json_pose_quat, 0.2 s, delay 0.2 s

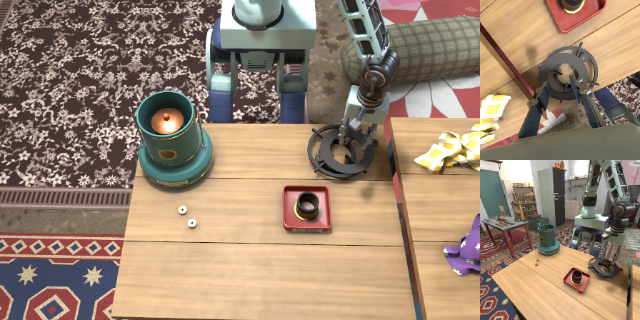R 363 272 127, 0 -1 -100, -23 -97 1, 47. Base. Camera 1042 11 1134, -51 -4 -86, -4 100 -3
{"arm": {"position": [0.363, 0.272, 0.127], "rotation": [0.005, 0.993, -0.116, -0.001], "gripper": 0.047}, "base": [0.000, 0.000, 0.000]}

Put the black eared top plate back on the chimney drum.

{"arm": {"position": [0.357, 0.328, 0.087], "rotation": [0.001, 0.995, -0.101, 0.002]}}
